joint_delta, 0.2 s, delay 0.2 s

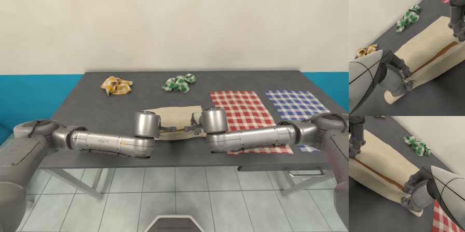R joints 54 49 -81 133 22 -85 93, 527 -102 838, -1 0 -100, 100 9 -1, 14, tips 17 39 132, 24 68 134, 7 71 134, -11 68 131. L joints 51 41 -77 133 22 -100 100, 511 81 838, -2 0 -100, -100 -9 2, 15, tips 17 -38 132, 25 -67 135, 6 -72 134, -11 -69 131. Torso joints 690. Base. Head 0 48. Camera 134 0 1387, 67 0 -75, 0 -100 0

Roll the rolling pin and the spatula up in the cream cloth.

R564496539438734526439492t499505499i500496500m500497500r500497500 L530504580442711531444492t500495499i499504499m500502500r500501500 E499500
